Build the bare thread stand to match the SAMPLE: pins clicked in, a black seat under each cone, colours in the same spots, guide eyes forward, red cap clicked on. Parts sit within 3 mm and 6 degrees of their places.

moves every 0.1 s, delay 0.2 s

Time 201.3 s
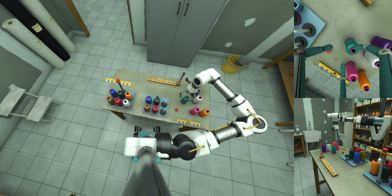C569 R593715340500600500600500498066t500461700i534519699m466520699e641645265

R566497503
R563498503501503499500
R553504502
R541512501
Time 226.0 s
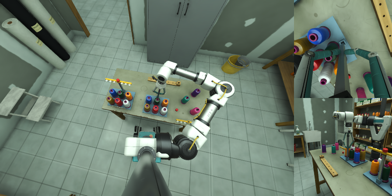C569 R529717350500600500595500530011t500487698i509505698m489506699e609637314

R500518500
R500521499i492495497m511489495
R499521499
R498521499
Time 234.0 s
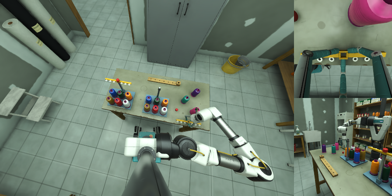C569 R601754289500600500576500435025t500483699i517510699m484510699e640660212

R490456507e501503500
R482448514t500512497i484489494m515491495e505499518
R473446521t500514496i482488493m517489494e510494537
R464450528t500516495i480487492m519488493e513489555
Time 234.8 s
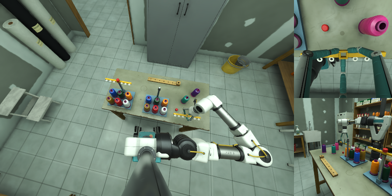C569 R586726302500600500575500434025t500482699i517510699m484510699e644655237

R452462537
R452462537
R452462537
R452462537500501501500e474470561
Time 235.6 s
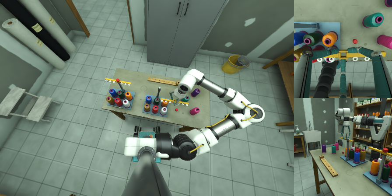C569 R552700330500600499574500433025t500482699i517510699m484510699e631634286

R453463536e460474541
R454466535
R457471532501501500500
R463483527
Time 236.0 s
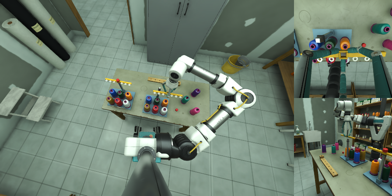C569 R539689341500600499574499433025t500482699i517510699m484510699e618625302

R471494522
R481503513
R490507506
R496506501i480486492
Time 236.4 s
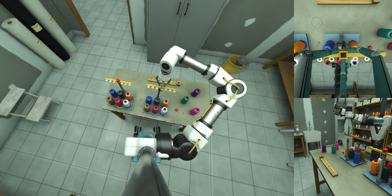C569 R529686349500600499574499433025t500482699i517510699m484510699e608621310

hold
hold
hold
hold
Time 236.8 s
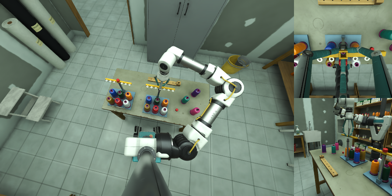C569 R528687350500600500574500433025t500482699i517510699m484510699e607622311

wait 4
R499504500499501499500
R499509502497501498500
R499514502
R499516501498501499500
R499516499
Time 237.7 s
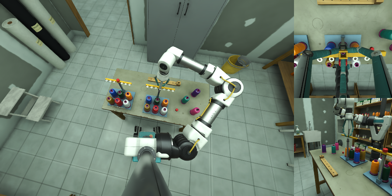C569 R528689350501600498573498432025t500482699i517510699m484510699e606623313

R499516498
R499514499
R498511499
hold
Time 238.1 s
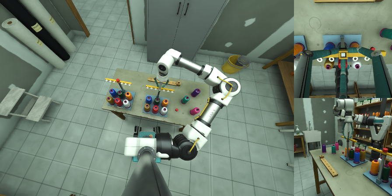C569 R528695350501600497573497432025t500482699i517510699m484510699e607626313

R499502499
hold
hold
R499500499t500508498i490493496m509494497
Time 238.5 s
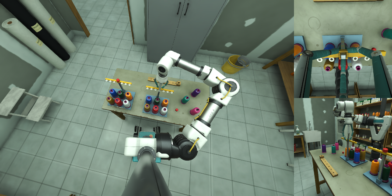C569 R528697351501600497573497432025t500482699i517510699m484510699e607627314

R499499499t500499500i500500501m500500501
Ri501500500m499500500
R499497499t500498500i501501500m499501500
R499491499t500498500i501501499m499501499
R499483499t500498500i502501500m498501500
R499473497t500493500i506503500m494503500e500487495
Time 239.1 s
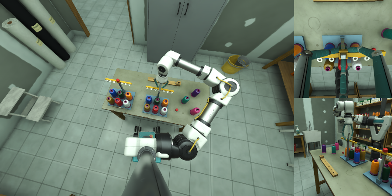C569 R528696350501600497573497432031t500479699i519511699m482511699e607627313

R499467493i505503500
R500473484m495502500
R502485474501500500500t500501500i499500500m499500500
R507504463t500501500m501499500
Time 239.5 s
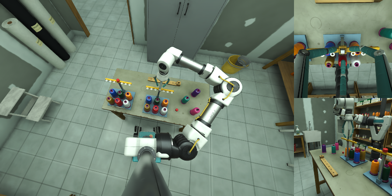C569 R528688349501600497573497431043t500472699i524514699m477514699e607622312

R512519456501500501500
R520532454501500501500
R528538457
R535541463501500500500e540523464
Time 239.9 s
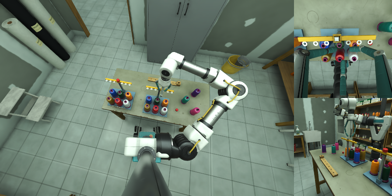C569 R532692336500600499573499431040t500474699i523513699m477513699e615625306

R540542469
R544541475
R547541479
R550541483
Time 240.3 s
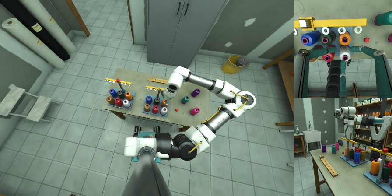C569 R547708324500600500573500431040t500474699i523513699m478513699e628633293

R550541486500500500500
R550542489
R547544491
R540546493
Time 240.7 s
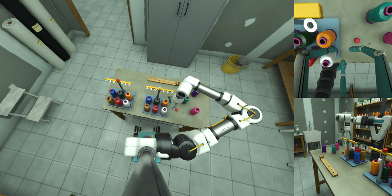C569 R562721320500600500573500431040t500474699i523513699m478513699e638644275

R531546495
R520542496
R511536497
R505526498e501502496
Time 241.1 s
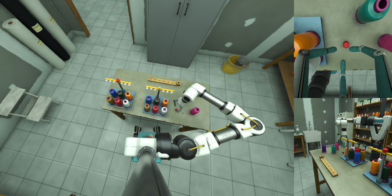C569 R574739318500600499573500432040t500474699i523513699m478513699e642651264

R501518499e500500499
Re500499499
R499503499
hold
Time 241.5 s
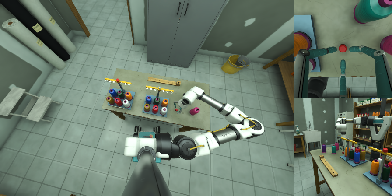C569 R576745318500600499573500431040t500474699i523513699m478513699e642651264

hold
hold
R499505499
R499511500
R499518500
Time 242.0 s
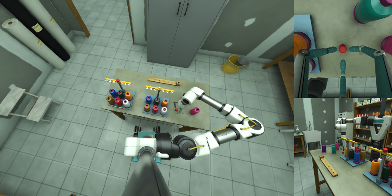C569 R576745318500600500573500431040t500474699i523513699m478513699e642651264

R499522500
R498519500
R498514499t500502500i498499500m502499500
R498507499t500504500i496498500m504498500
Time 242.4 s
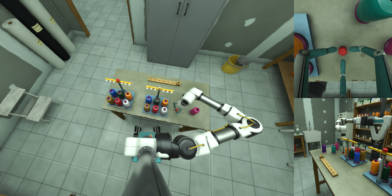C569 R576752318500600499573499431040t500474699i523513699m478513699e642653266

R499504499i496498500m504498500
Rt500504500i496498500m504498500
Rt500504500i496497500m504498500
Ri496497500m504498500
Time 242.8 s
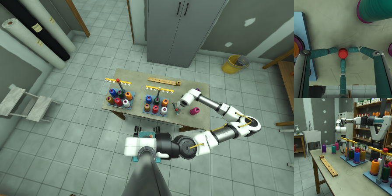C569 R575755318500600500573500431032t500477699i519511699m481511699e641653267

Rt500504500i496497500m504498500
Rt500504500i496498500m504497500
Rt500502500i496498499m503498499
R499498499t500509497i486492495m513492495
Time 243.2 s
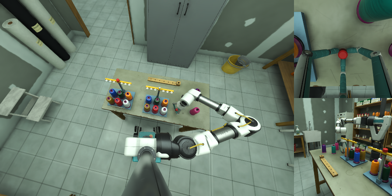C569 R576755318500600500573500431024t500481699i516509700m485509700e641654267

R499497499t500517494i477487490m522487490
R499493499t500520492i474485488m525485488
R499487499
R497475499t500518493
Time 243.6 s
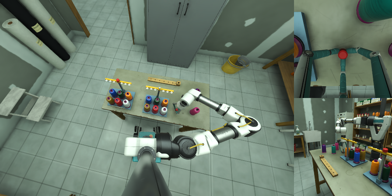C569 R576754318500600500573500431021t500483699i514508699m486509699e641653266

R495462500t500517494
R490450501
R483442501
R474440502
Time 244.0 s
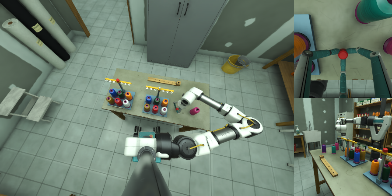C569 R574743319500600500573500431020t500483698i514508699m486509699e642651265

R466442503e491479527
R458447505e485476537
R451452506e480474545
R447456507e473473550
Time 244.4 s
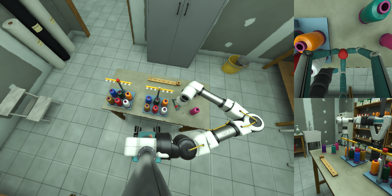C569 R564724320500600500573500431020t500483698i514508699m486509699e639645274

R445457510e469471550
R446457513
R448457517m525487489
R452458524
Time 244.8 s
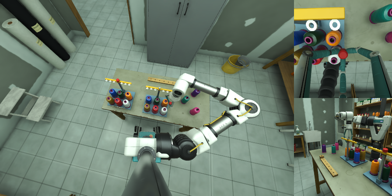C569 R547709323501600500573499431020t500483698i514508699m486508699e628634292

R457458531
R465460537
R475464542i473487488m523484489e473482520
R484472542
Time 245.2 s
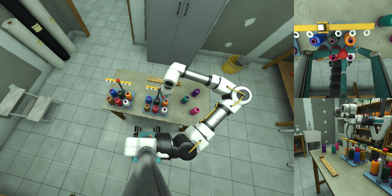C569 R532695333500600499573499431020t500483698i515507699m488511699e616626305

R490480539i473488488m522482489
R494489530
R496496520
R498500511i476483488m526489489
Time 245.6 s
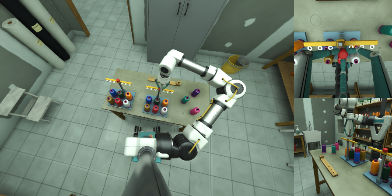C569 R528688347500600499573499431020t500483698i513510699m485506699e608622311

R498501504m528492489
Ri478481489
R499500499501499500500
hold
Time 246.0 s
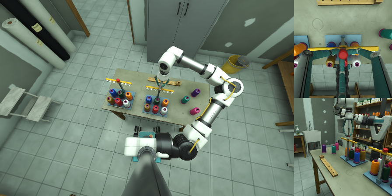C569 R528688350500600499573500431020t500483698i514510699m486507699e607623312

hold
R499504499
R498509499m525490490
R498512499
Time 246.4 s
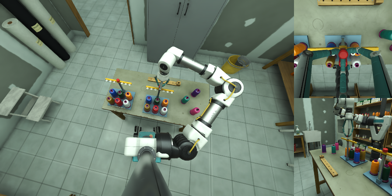C569 R528688350500600500573500432020t500484698i515509699m487508698e608623312

R499512499
R499511499
R499511499
R499510499t500516495i472485488m523489491
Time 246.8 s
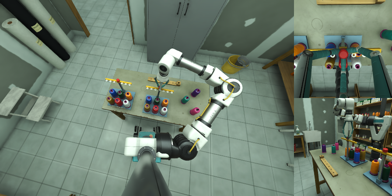C569 R528693350500600500573500432021t500484698i516508699m488509698e608625312

R499509499
R499509499
hold
hold
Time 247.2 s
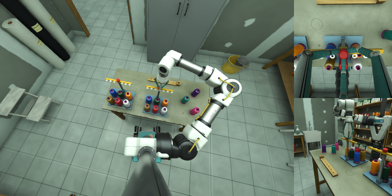C569 R528695351500600501573501432020t500484698i516508699m488509698e608626313

hold
R500504499t500508498i486492495m512494496
R500501499t500501500i500500501m500500501
R500500499t500499500i501500500m499500500
R499500499t500498500i501501500m499501500
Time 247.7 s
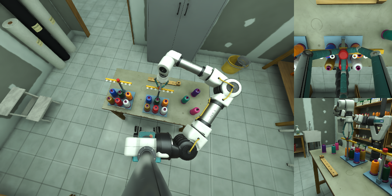C569 R528695351500600500573500432022t500483698i517508699m488509698e608626313

R499499499t500498500i501501500m499501500
R499497498t500498500i502501500m498501500
R499491498t500494500i506504500m492503500
R499484498t500494500i506504500
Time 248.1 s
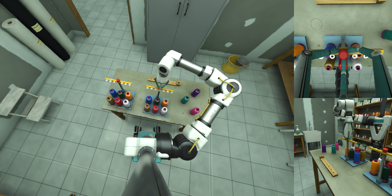C569 R528695350500600500573500432026t500481698i518509699m485511699e608626312

R500474497t500495501i503503500e501488494
R502467494m498500500
R511466484m499500501
R520470472t500496501i503502501m496502501
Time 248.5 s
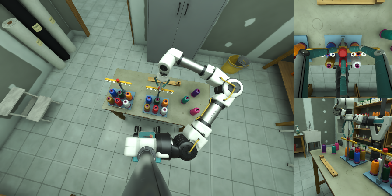C569 R529687349500600500573500432040t500474699i523513699m478513699e608622311

R530479460t500490500i508505500m491505500
R535486453t500485500i512507500m487507500
R538493449t500483500i515508500m485508500
R538497449t500485500i514508500m486508500e541511454
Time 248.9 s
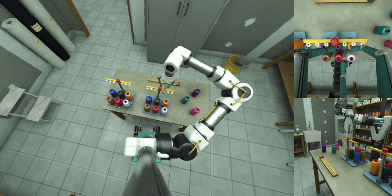C569 R539679336500600501573501432064t500461699i533519699m467519699e617621301

R536499451t500490500
R532499456
R526499463
R521499470
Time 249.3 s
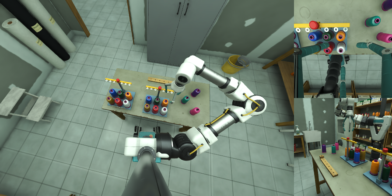C569 R551679321499600501573501432089t500449700i544525699m456525699e629625287

R515499478
R509499485
R504499492
hold
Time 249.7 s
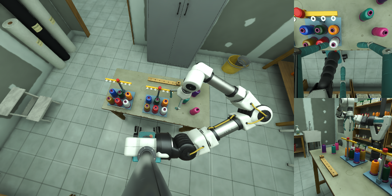C569 R556679314500600501573501432090t500449700i544525699m456525699e634628279

hold
hold
hold
hold
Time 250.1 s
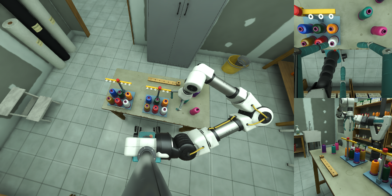C569 R557679313500600500573500432090t500449700i544525699m456525699e634628278

hold
hold
hold
hold
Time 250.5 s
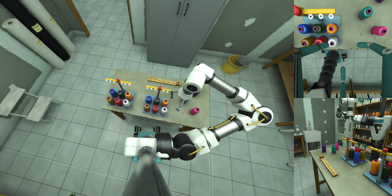C569 R557679313500600500573500432090t500449700i544525699m456525699e634628278

hold
hold
hold
hold
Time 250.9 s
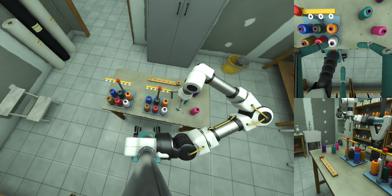C569 R557679313500600500573500432090t500449700i544525699m456525699e634628278

done
